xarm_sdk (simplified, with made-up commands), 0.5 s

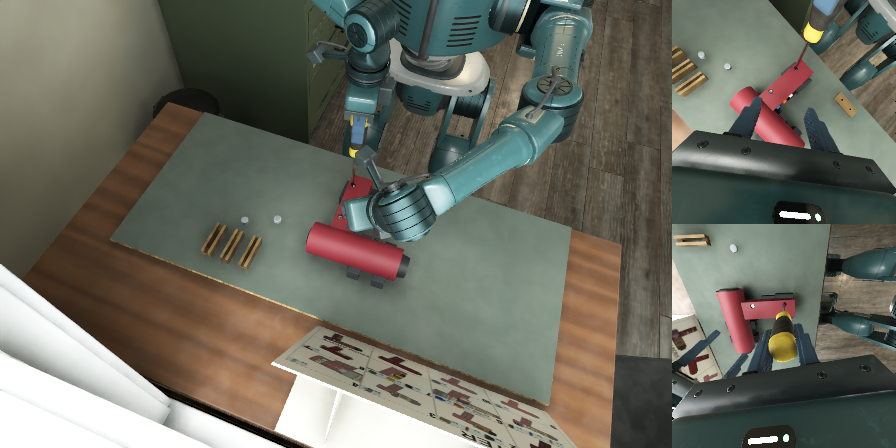R 407 -50 228, 0 -1 -100, -98 -20 0, 28. L 519 6 169, -49 -36 -79, -60 80 0, 60. Base. Camera 973 99 839, -51 -16 -85, -36 93 3
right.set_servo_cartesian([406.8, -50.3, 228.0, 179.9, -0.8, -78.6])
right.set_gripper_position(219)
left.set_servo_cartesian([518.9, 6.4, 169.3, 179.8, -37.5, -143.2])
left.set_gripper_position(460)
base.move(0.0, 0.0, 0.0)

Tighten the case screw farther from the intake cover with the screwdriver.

right.set_servo_cartesian([405.5, -49.4, 236.5, 180.2, -0.8, -55.7])
right.set_gripper_position(144)
left.set_servo_cartesian([518.8, 6.6, 169.7, 179.9, -37.6, -143.2])
base.move(0.0, 0.2, 0.0)
